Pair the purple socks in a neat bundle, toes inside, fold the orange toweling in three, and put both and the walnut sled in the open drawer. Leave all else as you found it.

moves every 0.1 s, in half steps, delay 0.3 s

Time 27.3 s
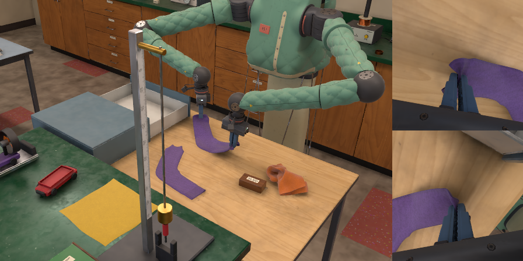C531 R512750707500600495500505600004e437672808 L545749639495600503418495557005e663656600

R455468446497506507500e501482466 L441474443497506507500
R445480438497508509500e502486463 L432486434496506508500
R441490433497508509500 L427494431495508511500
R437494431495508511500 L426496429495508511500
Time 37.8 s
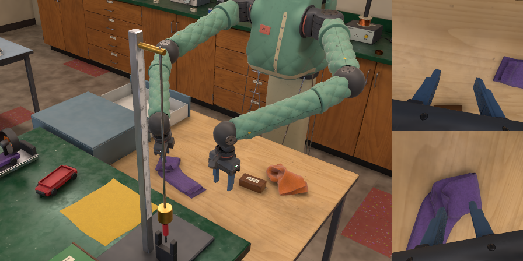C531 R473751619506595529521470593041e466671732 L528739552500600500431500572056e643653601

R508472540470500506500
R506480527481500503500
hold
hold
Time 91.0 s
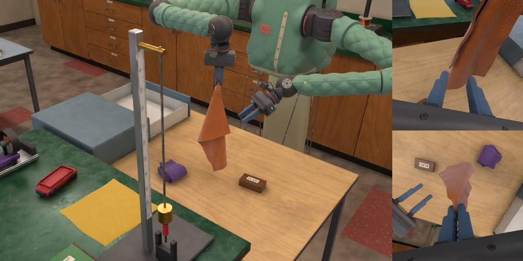C531 R525668615500600500401500510004e467628727 L549702610419555477472499596032e717651612

hold
hold
hold
hold
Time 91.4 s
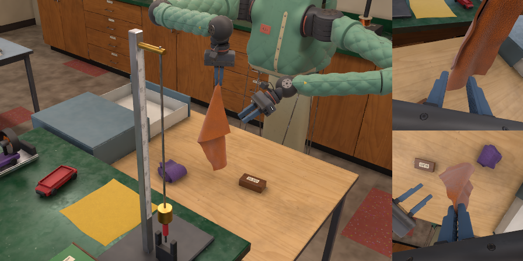C531 R525668615500600500401500510004e467628727 L549702610420555477472499596032e717651612

hold
hold
hold
hold
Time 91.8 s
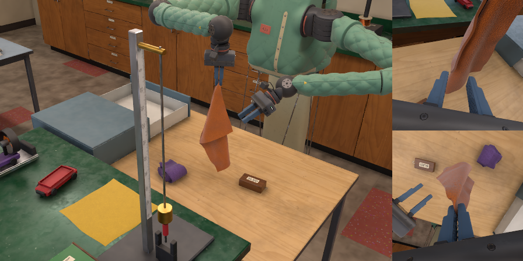C531 R525668615500600500401500510004e467628727 L549702610419555477472499596032e717651612

hold
hold
hold
hold
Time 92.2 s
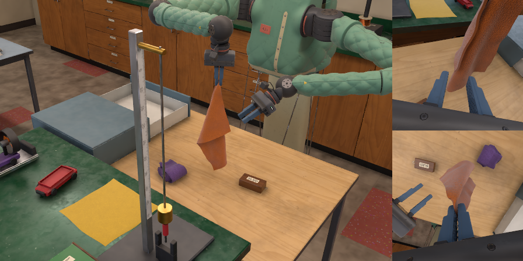C531 R525668615500600500401500510004e467628727 L549702610419555477472499596032e717651612

hold
hold
hold
hold
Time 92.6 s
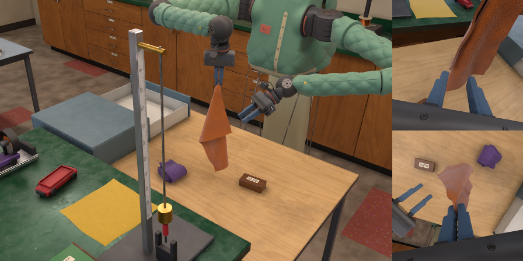C531 R525668615500600500401500510004e467628727 L549702610419555477472499596032e717651612

hold
hold
hold
hold
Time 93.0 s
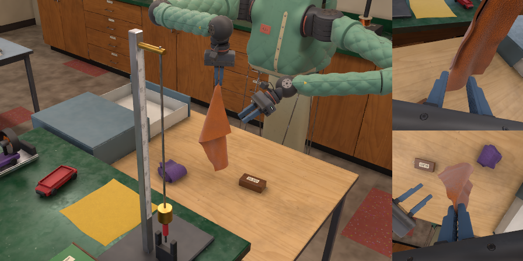C531 R525668615500600500401500510004e467628727 L549702610419555477472499596032e717651612

hold
hold
hold
hold
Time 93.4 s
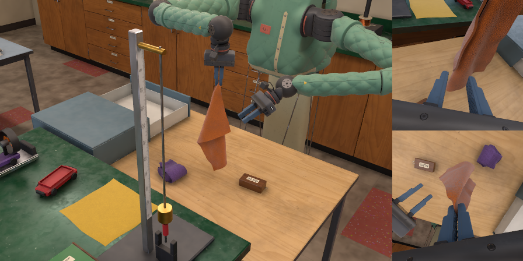C531 R525668615500600500401500510004e467628727 L549702610419555477472499596032e717651612

hold
hold
hold
hold
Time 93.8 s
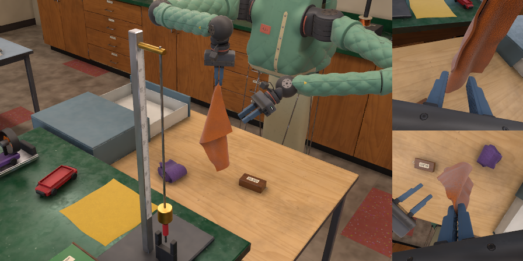C531 R525668615500600500401500510004e467628727 L549702610419555477472499596032e717651612

hold
hold
hold
hold
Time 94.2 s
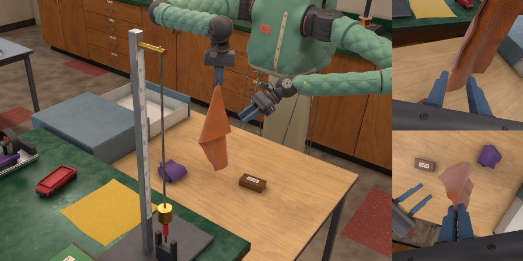C531 R525668615500600500401500510004e467628727 L549702610419555477472499596032e717651612

hold
hold
hold
hold
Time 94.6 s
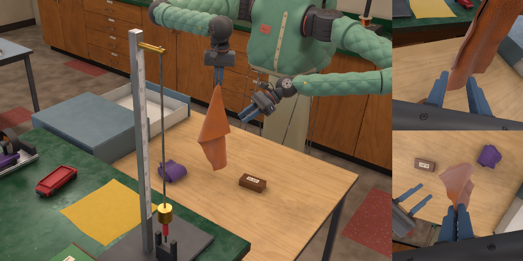C531 R525668615500600500401500510004e467628727 L549702610419555477472499596032e717651612

hold
hold
hold
hold
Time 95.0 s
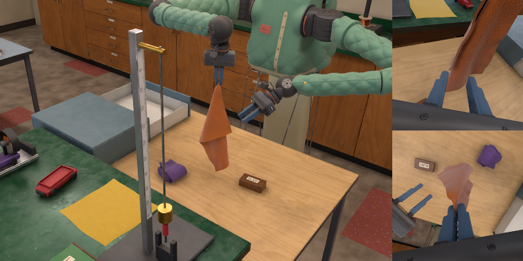C531 R525668615500600500401500510004e467628727 L549702610419555477472499596032e717651612

hold
hold
hold
hold
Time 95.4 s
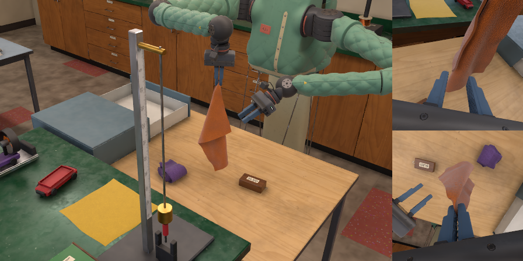C531 R525668615500600500401500510004e467628727 L549702610419555477472499596032e717651612

hold
hold
hold
hold
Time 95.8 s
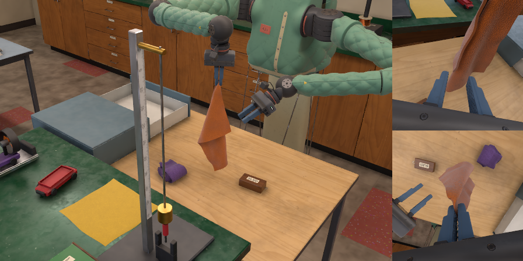C531 R525668615500600500401500510004e467628727 L549702610419555477472499596032e717651612

hold
hold
hold
hold
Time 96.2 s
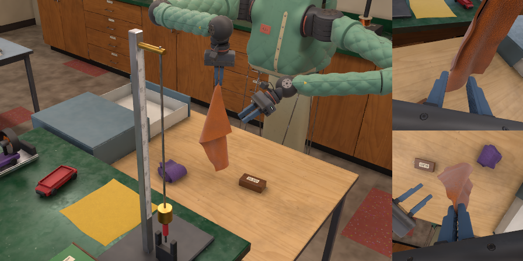C531 R525668615500600500401500510004e467628727 L549702610419555477472499596032e717651612

hold
hold
hold
L488506496492498498497
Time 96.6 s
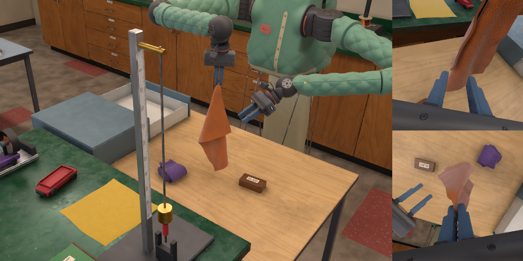C531 R525668615500600500401500510004e467628727 L549702610419555477472499596032e717651612

L473516489481496496500
L467520486478494496500
L470518487481494496500
L473516489489496498500
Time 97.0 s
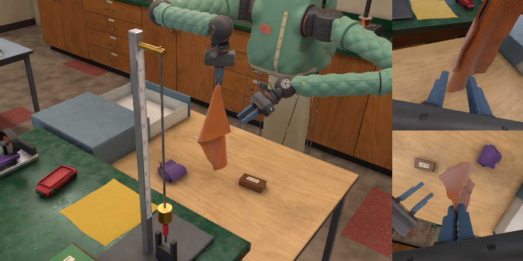C531 R525668615500600500401500510004e466628727 L546704608420554472471506596029e713653611

L476512489
L477514491
L476514492498500501497
L481510489e467504491
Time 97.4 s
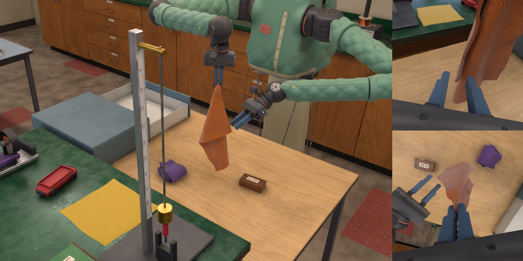C531 R525668615500600500401500510004e467628727 L540708605422553465468515594029e706657608

L487506487e476498492
L489502488e479504494
L491504489499500498488
L494502494
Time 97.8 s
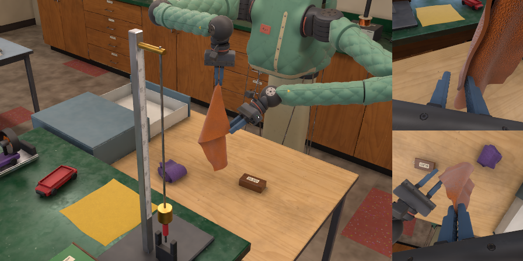C531 R525668615500600500401500510004e467628727 L535711602422552465468516594026e701658607

L496500498500500500493
L497500502500500500493
hold
L499498503
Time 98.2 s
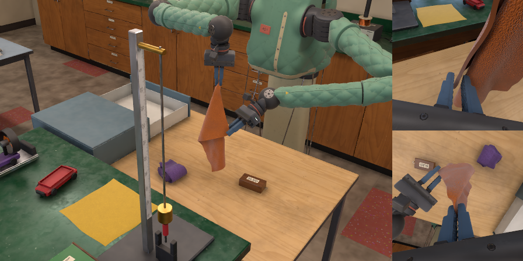C531 R525668615500600500401500510004e467628727 L534713600422552465468516594004e700659606

hold
hold
L499496503
hold
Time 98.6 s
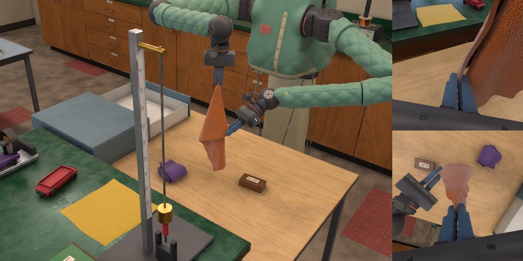C531 R525668615500600500401500510004e467628727 L533713600422552465469516594004e699659606

hold
L499496506
hold
hold
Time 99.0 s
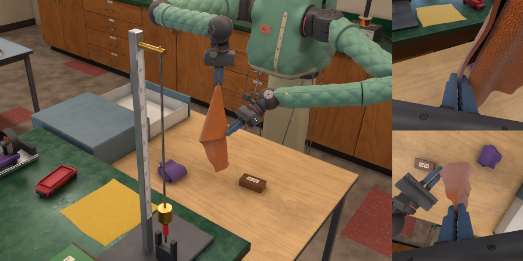C531 R525668615500600500401500510004e467628727 L533713600422552465469516594004e699659606

hold
hold
hold
hold
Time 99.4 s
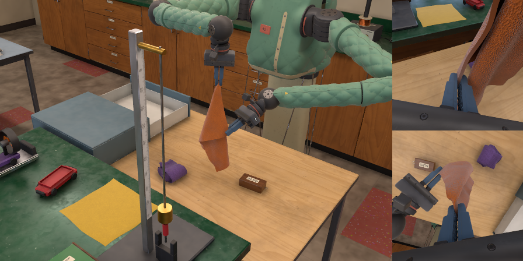C531 R525668615500600500401500510004e467628727 L533713600422552465469516594004e699659606

hold
hold
hold
hold
